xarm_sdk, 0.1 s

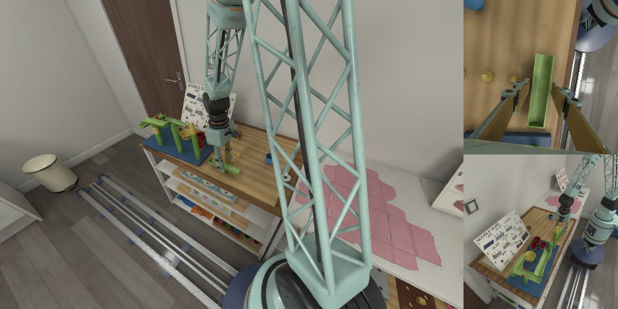R 601 23 66, -8 -5 -100, -63 78 1, 55. Base. Head -20 43. Camera 59 182 666, 69 -25 -68, -34 -94 0
arm.set_servo_cartesian([601.3, 23.2, 66.2, 179.5, -5.2, -140.9])
arm.set_gripper_position(266)
base.move(0.0, 0.0, 0.0)
head.move(-19.9, 43.1)

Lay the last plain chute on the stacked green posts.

arm.set_servo_cartesian([601.2, 22.5, 62.1, 179.7, -5.0, -140.9])
base.move(-0.1, -0.1, 0.0)
